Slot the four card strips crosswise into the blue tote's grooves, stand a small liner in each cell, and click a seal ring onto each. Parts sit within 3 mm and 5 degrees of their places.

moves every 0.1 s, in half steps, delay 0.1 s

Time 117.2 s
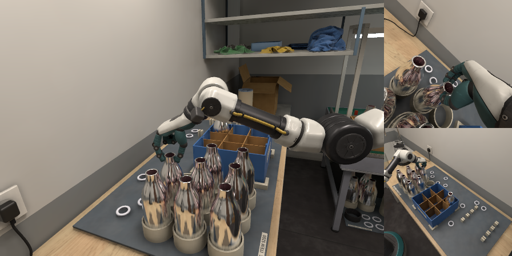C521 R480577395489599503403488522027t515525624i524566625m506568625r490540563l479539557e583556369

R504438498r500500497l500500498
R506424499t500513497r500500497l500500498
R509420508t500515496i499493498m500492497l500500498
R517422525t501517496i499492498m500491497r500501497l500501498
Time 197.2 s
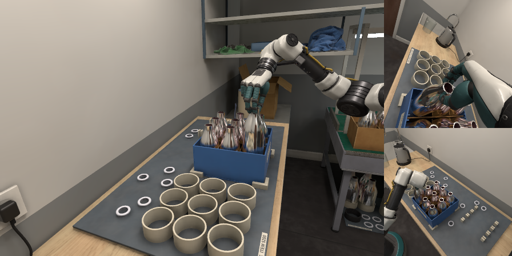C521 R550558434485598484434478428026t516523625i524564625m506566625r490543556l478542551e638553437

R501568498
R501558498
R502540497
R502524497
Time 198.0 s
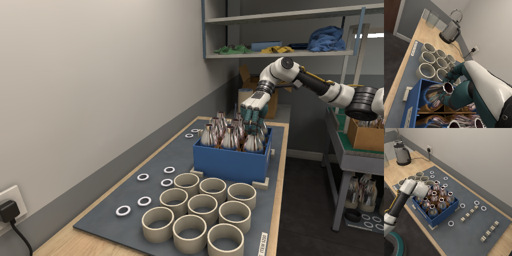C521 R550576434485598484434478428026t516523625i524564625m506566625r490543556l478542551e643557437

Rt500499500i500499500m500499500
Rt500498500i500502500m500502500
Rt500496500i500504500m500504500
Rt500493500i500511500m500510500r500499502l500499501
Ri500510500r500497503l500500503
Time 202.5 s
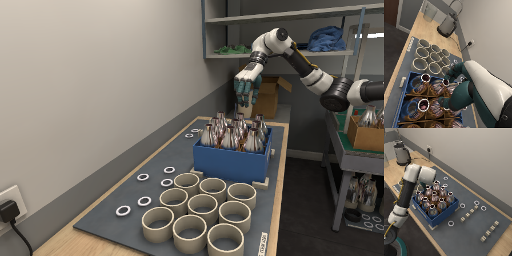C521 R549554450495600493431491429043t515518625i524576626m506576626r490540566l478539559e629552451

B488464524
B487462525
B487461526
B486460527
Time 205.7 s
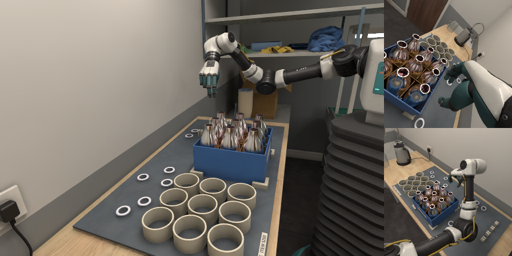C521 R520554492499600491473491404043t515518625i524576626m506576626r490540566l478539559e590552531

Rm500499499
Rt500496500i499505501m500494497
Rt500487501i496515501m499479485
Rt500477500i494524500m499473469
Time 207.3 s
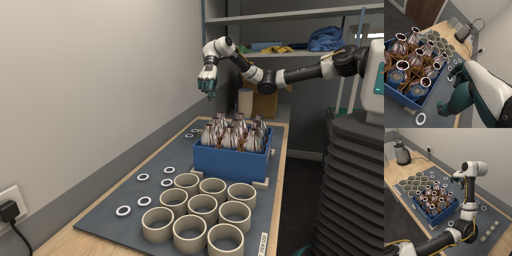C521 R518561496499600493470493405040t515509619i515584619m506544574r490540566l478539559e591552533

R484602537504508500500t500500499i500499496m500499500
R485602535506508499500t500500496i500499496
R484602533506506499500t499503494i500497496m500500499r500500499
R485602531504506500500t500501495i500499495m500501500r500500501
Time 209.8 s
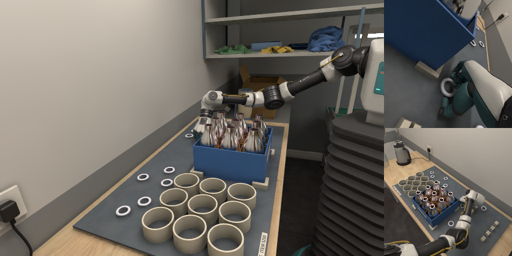C521 R511623511499600500461500408032t515514608i516579609m506543574r490540566l479539560e597571526

Rt501502500i500498500m500500499
Rt500502500i500498500m500500497r500500498l500500498
Rt500502499i500498499r500500497l501500497
Rm500500497
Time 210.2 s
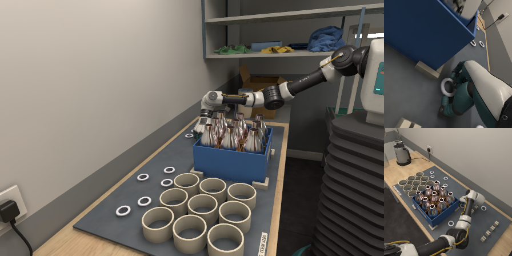C521 R511624511499600500461499408028t515517607i516577608m506544572r490540565l478539559e597571526

Rt501503499i501497499m500500497r500500497l501501498
hold
hold
hold
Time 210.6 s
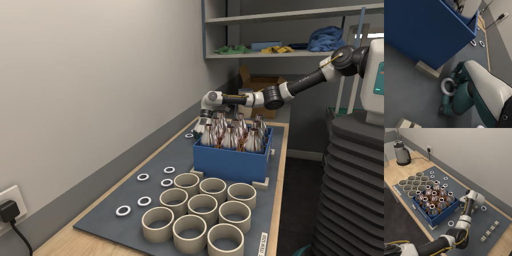C521 R511624511500600500461500408025t516519606i517574607m506544569r490540561l479540556e597571526

R503488499
R503478499t500502500m500500499r499501499l500500499
R503456499i500499500
R504434498
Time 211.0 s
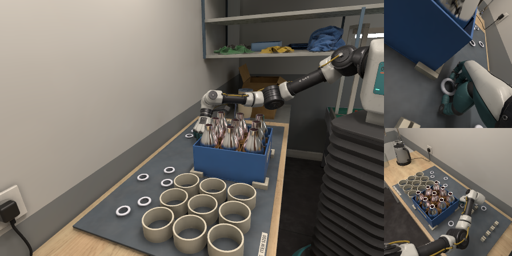C521 R511622511500600500461500408024t516520606i517574607m506544569r490541561l479540555e597570527

R506408494500498500500i500498500
R510390492500494500500
R516382486500492500500t500502500i500498500
R521380482500488500500
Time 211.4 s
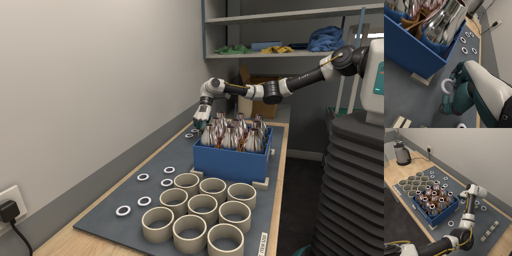C521 R511605510499600500463500407022t516521606i517573607m506544568r490541561l479540555e597566532

R527384477500484500500m500500501r500500501l500500501
R533388471500480500500
R544396461500478500500m500500502r500500502
R553402453498476499500l501500501
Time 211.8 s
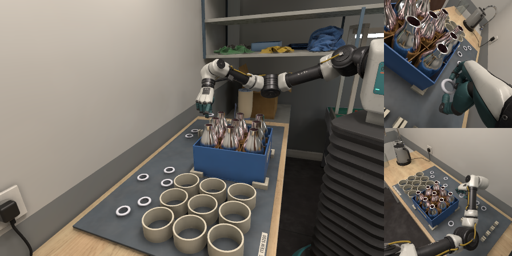C521 R516583505499600501474500403021t516522606i517572607m506544569r490541561l478540556e596558536

R563412445498474499500t501500500m500500502
R572424439498472499500r500500501
R578440433500472500500l500499501
R583452429500472500500m500500501r500500501
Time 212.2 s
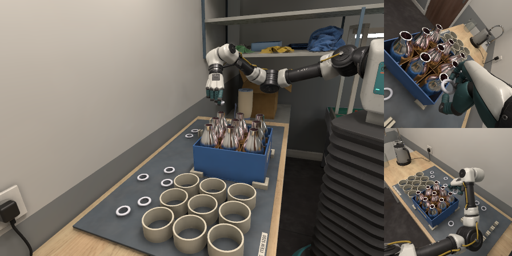C521 R529567495499600500491500400021t517522607i517572607m506543571r490541563l479540557e597553539

R584468428498472499500
R579484432499474497500
R559508448499482497500t499501500
R535522468498488499500
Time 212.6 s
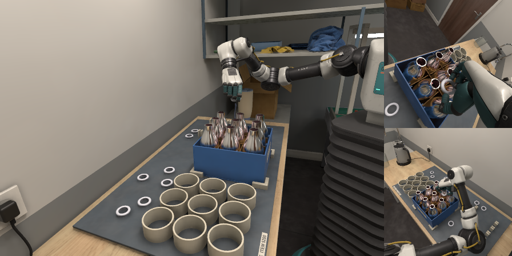C521 R544562482499600500509501400021t517522607i517572607m506543572r490541564l478539558e598551542

R514518485
hold
hold
hold
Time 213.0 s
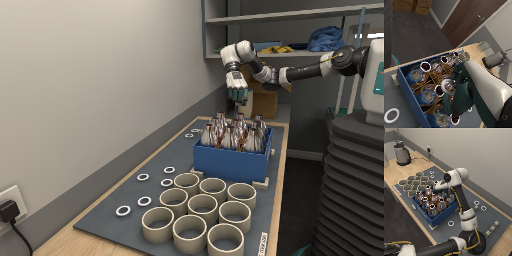C521 R547565480499600500512500401021t516522607i517572607m506543572r490541564l478539558e600551543

hold
hold
R499498497
Rr500500501
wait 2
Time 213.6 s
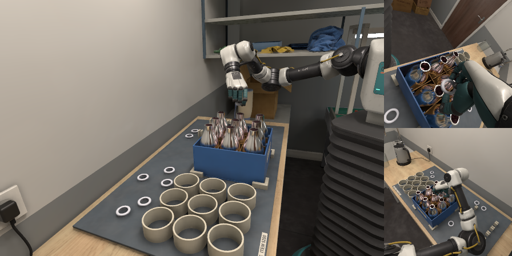C521 R546566479499600500512500401021t516522607i517572607m506543572r490541564l478539558e599552543

R502512497
R501528498
R501540498503500499500
R500542500
R501534498
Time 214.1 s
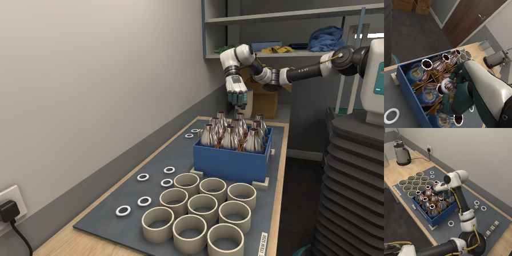C521 R546570479500600500512500401021t516522607i517572607m506543572r490541564l478539558e601553543

R501524498
R501512498
hold
Rt501500499
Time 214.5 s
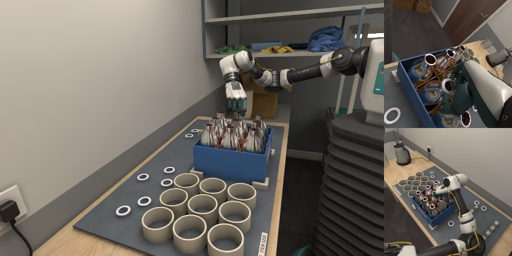C521 R546576480500600501512501401021t516522607i517572607m506543572r490541564l478539558e602555544

hold
hold
R503494499t500501500
R503492499
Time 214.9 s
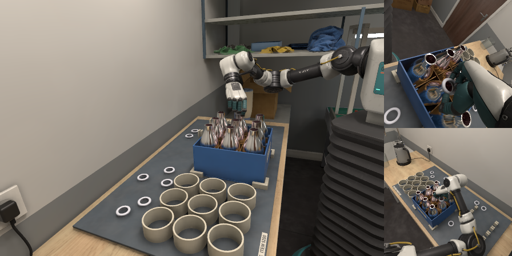C521 R546576480500600501512501401021t517522606i517572607m506543572r490541564l478539558e602555544

hold
R504496498
R504498498
R504500498
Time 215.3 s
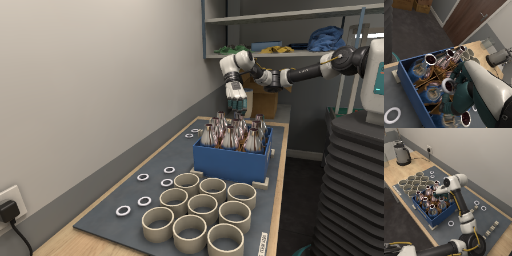C521 R546576480500600501512501401021t517522606i517572607m506543572r490541564l478539558e602554544

R501500498
hold
hold
hold
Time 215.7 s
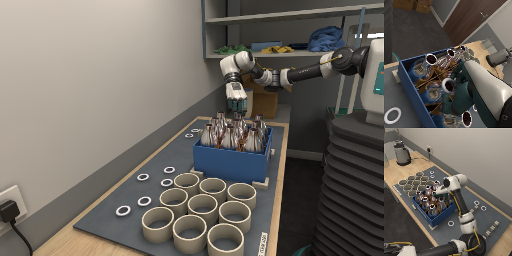C521 R546576480500600501512501401021t517522606i517572607m506543572r490541564l478539558e602554545

hold
hold
Rt500498500i500502500
Rt499496500i499505500
hold
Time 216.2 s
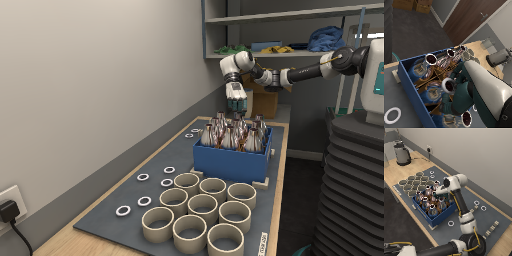C521 R546576480500600501512501401021t517522606i517572607m506543572r490541564l478539558e602554545

Rt500497500i500502500m500500501l500500501
Rr500500501
Rm500500502l500500501
Rl501500501
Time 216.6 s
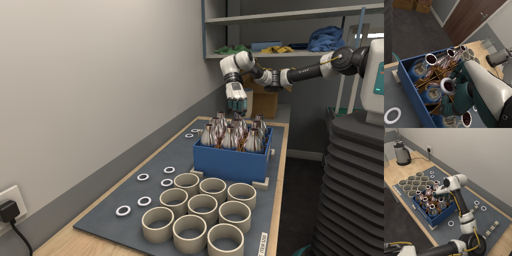C521 R546576480500600501512501401027t516518606i516576607m506543573r490541565l478539558e602554545

Rr500500501
hold
hold
hold
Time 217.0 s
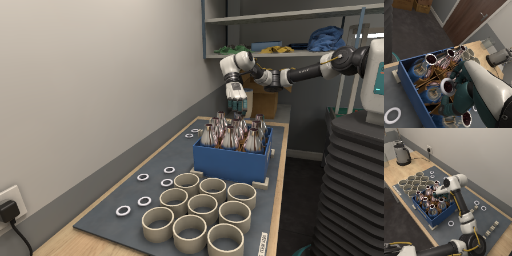C521 R546576480500600501512501401027t516518606i517576607m506543574r490541566l479539559e602554545

hold
R502484497t499498501i499502500
R503474495
R503476495
hold
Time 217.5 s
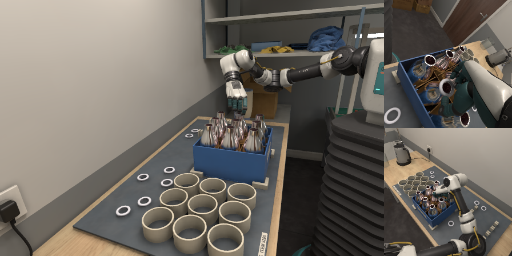C521 R546574479500600501512501401029t516516607i516578607m506543574r490541566l479539559e602554544

hold
hold
Rt502511499i502488500
R503500499
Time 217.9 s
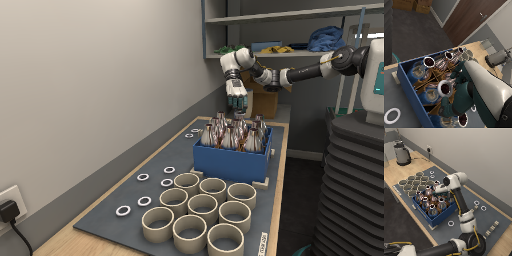C521 R547573479500600501512501401029t516516607i516578607m506543574r490541566l479539559e601554544

Rt502510499i501493500
Rt500502500i499500500
Rt499496499i500499499m500500499r500500499
Rt499496500i500498500m500500501r500499500
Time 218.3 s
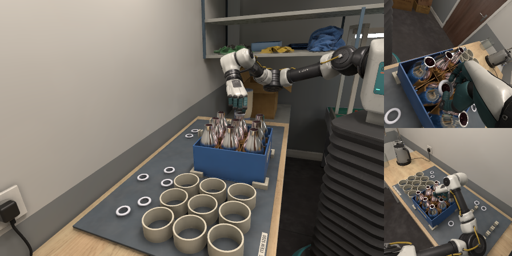C521 R547573479500600501512501401014t517527607i517568607m506543574r490541566l479539559e602553544

R501498498t500502500
Rm500500501
R501500498t501501500
R502500497t500501499i500497499m500500499r500501499
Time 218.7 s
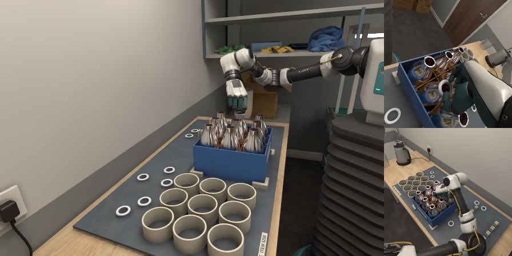C521 R547574480500600501512501401013t517527606i517567608m506543575r490540566l479539559e602553544

R502506497t500501500i500499500r500501500
R501512498t500502500i500498500
R498516499i500501501m500500501
R497522501
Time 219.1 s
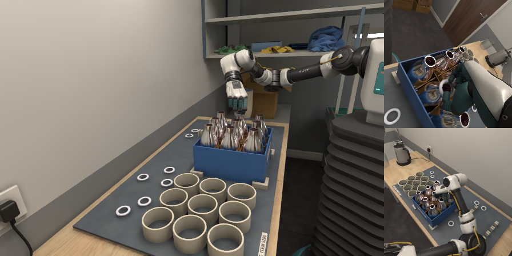C521 R547575479499600500512500401011t517528606i518564606m506543574r490541566l479539559e602554544

R497528501
R496532500t501499502i499503503
R497498498500500500500t501498503
Rt501497504i499503505
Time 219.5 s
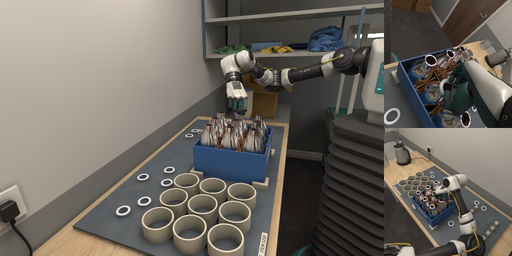C521 R547575479499600500512500401009t517529604i518565605m506543575r490541566l479539559e602554544

Rt501496503i499504504
hold
hold
R502502497
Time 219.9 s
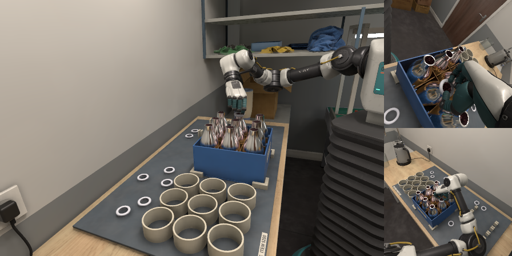C521 R546575479499600500512500401012t518527607i518566607m506543575r490541566l479539559e602554544

R501500498
R499498497i499504502
R499498497
R501494498501500498500t500499500
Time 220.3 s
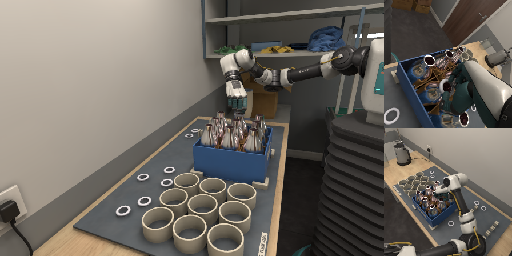C521 R546574479499600500512500401014t518526607i517567608m506543575r490541566l479539559e602554544

R502488497i499502501
R502484497t500501500
R503482495t499501499i500498499
R502486497501500498500t500501499
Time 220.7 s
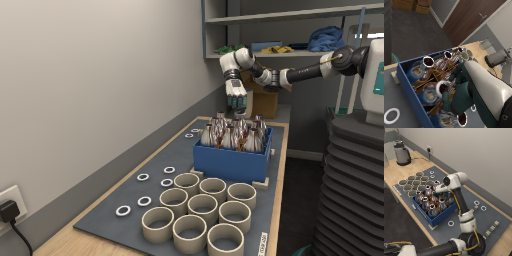C521 R546573479500600500512500401015t518526607i517570609m506543575r490541566l479539559e601554543

Ri501497498
hold
hold
hold
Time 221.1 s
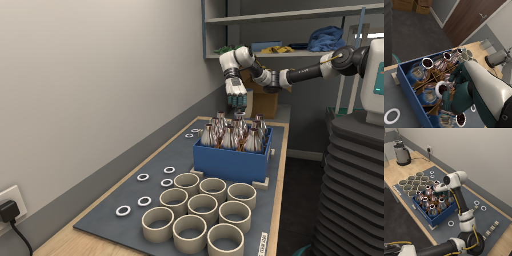C521 R546572479501600501512500401013t518527606i518567608m506543575r490541566l479539559e600555542

hold
hold
hold
hold
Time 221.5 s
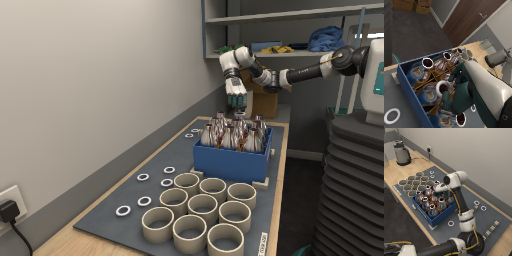C521 R546572479501600501512500401013t518527606i518567607m506543575r490541566l479539559e600555542

hold
R493482507502504501500t499492500i499508500
R483470520502512501500t498487502i498513502
R460472541501524503500
R443486561501534503500
R431502575502540504500
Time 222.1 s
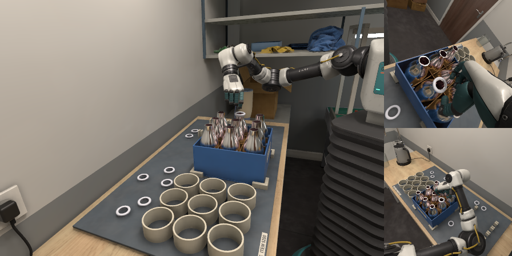C521 R542568483500600501505501400029t516516608i516578609m506543575r490541566l479539559e600552544

R430512576503542502500
R432520577503544502500
R436522575505544503500
R439526577504544505500
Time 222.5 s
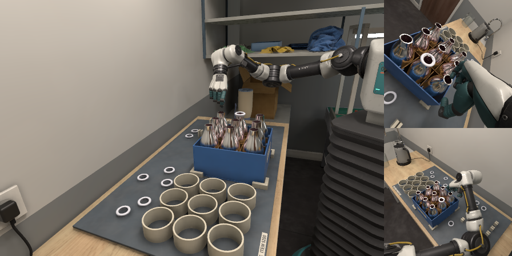C521 R529570498500600502477502403032t516514608i516579609m506543575r490541566l479539559e602548547

R443528575504542505500
R448532578504542505500
R452534576504542505500
R454538575503544507500
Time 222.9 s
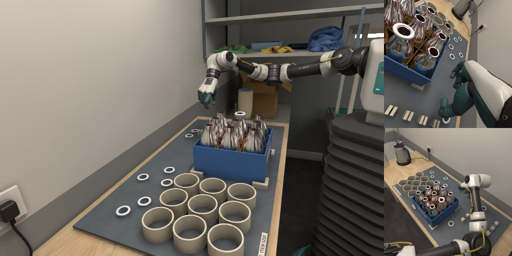C521 R517576513498600505450504413032t516514608i516579609m506543575r490541566l479539559e603547548

R456540576503544507500
R461542577504542505500
R465542577504542505500
R469546575506542506500
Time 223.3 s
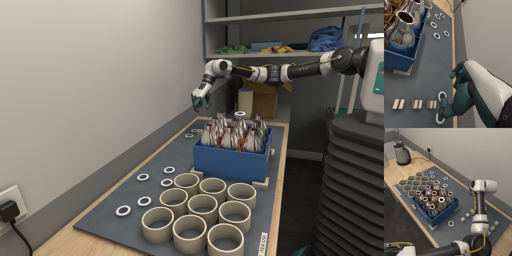C521 R508584529497600507427503431032t516514608i516579609m506543575r490541566l479539559e604549548

R471550576506542506500
R473558575506542506500
R476568575506542506500
R480584565506536506500
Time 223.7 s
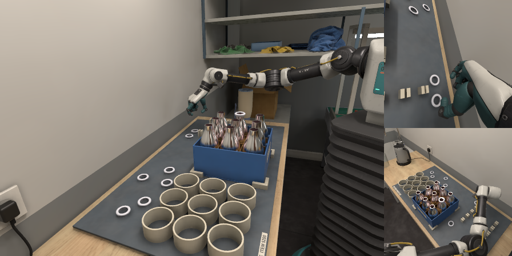C521 R501595544497599511411502454032t516514608i516579609m506543575r490541566l479539559e603554545

R485594550504530505500
R490586527503518502500
R496564510
R501534498502502501500
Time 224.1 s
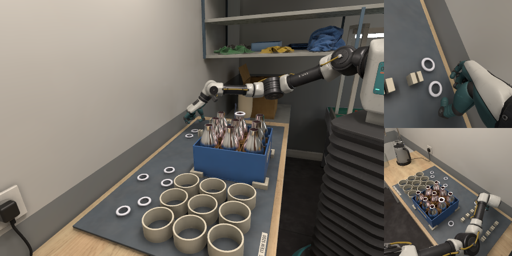C521 R498612556497599514403501474032t516514608i516579609m506543575r490541566l479539559e600563538

hold
hold
hold
hold
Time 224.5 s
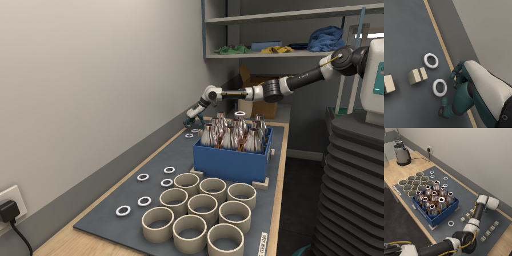C521 R497617556497599515403500475032t516514608i516579609m506543575r490541566l479539559e599565535

hold
hold
R507494497
hold
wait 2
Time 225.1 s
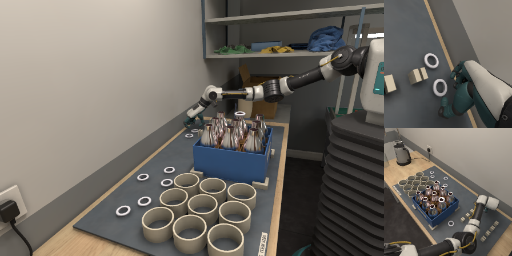C521 R497616556497599515403500475032t516514608i516579609m506543575r490541566l479539559e600565536

R504512493
R505528489
R506536487
R504528493
